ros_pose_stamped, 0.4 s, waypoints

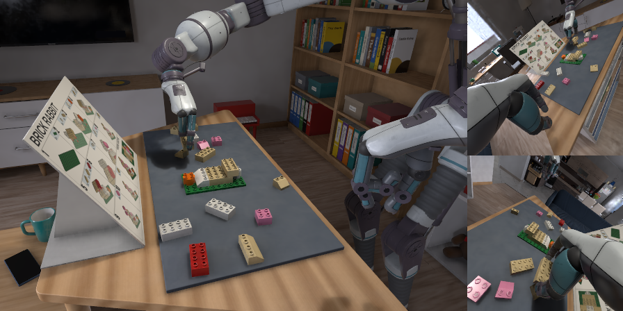R 715 -190 77, 0 1 -100, 5 100 1, 36, tips 21 19 153, 21 96 154, 9 55 79. L 510 353 178, 0 0 -100, -85 53 0, 3, tips 21 -41 153, 24 -75 155, 9 -54 93. Camera 864 662 471, -29 -84 -47, -95 32 1
right_pose: {position: {x: 0.7151, y: -0.1903, z: 0.0766}, orientation: {x: 0.024, y: 1.000, z: 0.007, w: 0.001}}
right_gripper: {position: 0.0361}
right_thumb: {thumb_x: 0.0209, thumb_y: 0.0191, thumb_z: 0.1530}
right_index: {index_x: 0.0213, index_y: 0.0962, index_z: 0.1544}
right_middle: {middle_x: 0.0088, middle_y: 0.0550, middle_z: 0.0793}
left_pose: {position: {x: 0.5103, y: 0.3527, z: 0.1782}, orientation: {x: 0.483, y: -0.876, z: 0.001, w: 0.003}}
left_gripper: {position: 0.0033}
left_thumb: {thumb_x: 0.0214, thumb_y: -0.0410, thumb_z: 0.1535}
left_index: {index_x: 0.0239, index_y: -0.0754, index_z: 0.1549}
left_middle: {middle_x: 0.0087, middle_y: -0.0541, middle_z: 0.0931}

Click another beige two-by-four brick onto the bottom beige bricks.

right_pose: {position: {x: 0.6776, y: -0.0826, z: 0.0866}, orientation: {x: 0.032, y: 0.999, z: 0.010, w: -0.001}}
right_gripper: {position: 0.0211}
right_thumb: {thumb_x: 0.0232, thumb_y: 0.0503, thumb_z: 0.1469}
right_index: {index_x: 0.0256, index_y: 0.0653, index_z: 0.1479}
right_middle: {middle_x: 0.0088, middle_y: 0.0551, middle_z: 0.0793}
left_pose: {position: {x: 0.5102, y: 0.3527, z: 0.1779}, orientation: {x: 0.483, y: -0.876, z: 0.001, w: 0.003}}
left_gripper: {position: 0.0034}
left_thumb: {thumb_x: 0.0216, thumb_y: -0.0403, thumb_z: 0.1531}
left_index: {index_x: 0.0239, index_y: -0.0754, index_z: 0.1547}
left_middle: {middle_x: 0.0087, middle_y: -0.0547, middle_z: 0.0928}
